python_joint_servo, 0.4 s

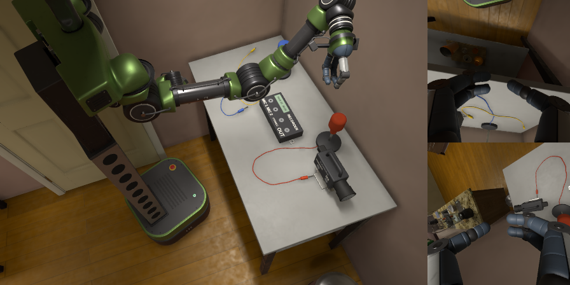R joints 23 76 67 89 112 36, 527 -605 1445, -38 -41 -83, 48 68 -55, 25, tips 0 -22 129, 12 20 130, -12 20 130. L joints -42 -11 123 -44 -112 -74, 381 66 905, 26 -10 -96, 25 97 -4, 25, tips 0 22 130, 12 -20 131, -12 -20 131. Torso joints 660. Base. Camera -52 -898 2134, 25 46 -85, 79 -60 -9
right.servo_j([0.409, 1.321, 1.163, 1.545, 1.954, 0.625])
right.gripper.move(0.025)
right.move_thumb(0.000, -0.022, 0.129)
right.move_index(0.012, 0.020, 0.130)
right.move_middle(-0.012, 0.020, 0.130)
left.servo_j([-0.729, -0.186, 2.150, -0.769, -1.957, -1.292])
left.gripper.move(0.025)
left.move_thumb(0.000, 0.022, 0.130)
left.move_index(0.012, -0.020, 0.131)
left.move_middle(-0.012, -0.020, 0.131)
torso.move(0.660)
base.move(0.000, 0.000, 0.000)

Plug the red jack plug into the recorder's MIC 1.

right.servo_j([0.415, 1.261, 1.214, 1.574, 1.954, 0.638])
right.move_thumb(0.000, -0.022, 0.130)
left.servo_j([-0.729, -0.186, 2.152, -0.770, -1.958, -1.293])
left.move_thumb(0.000, 0.021, 0.130)
